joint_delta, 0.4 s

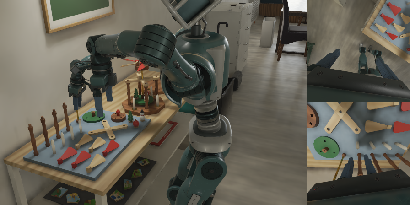R joints 88 24 -106 61 -89 68 -139, 613 -180 935, 14 -1 -99, 4 100 0, 31. L joints -17 127 33 127 -55 77 -131, 329 256 1158, 0 0 -100, 0 -100 0, 110. Torso joints 464. Base. Camera 31 1183 1613, 13 -90 -42, -99 -13 -3

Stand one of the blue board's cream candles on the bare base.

R444475493443484452480500 B500500500
